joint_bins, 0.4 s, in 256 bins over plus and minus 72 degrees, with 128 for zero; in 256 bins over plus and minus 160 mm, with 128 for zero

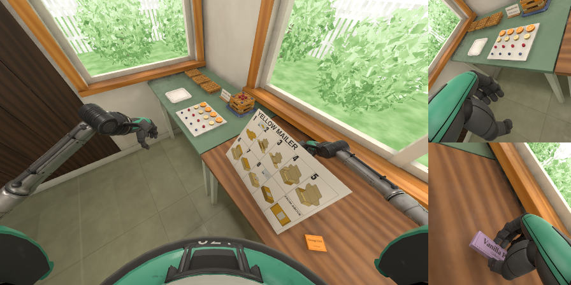R joints 16 51 -27 76 34 -43 34, 510 -459 826, -1 -1 -100, 95 -31 0, 25, tips 15 25 125, 21 65 126, 4 65 125, -13 61 122, -28 61 109. L joints 15 53 -19 121 41 -73 29, 458 248 1009, 0 -1 -100, -99 14 0, 42, tips 15 -18 124, 21 -75 125, 4 -75 126, -12 -75 121, -28 -78 110. Torso joints 374. Base. Head 0 48. Camera 88 0 1429, 65 0 -76, 0 -100 0

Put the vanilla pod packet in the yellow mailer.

127 134 131 135 132 123 128 28 128 128 128 128 128 128 128 128 128 128 128 128 128 128 128 128 128 128 128 128 128 128 112 128 128 128 128 128 128 128 128 128 128 128 128 128 128 128 128 128 128 128 128 128
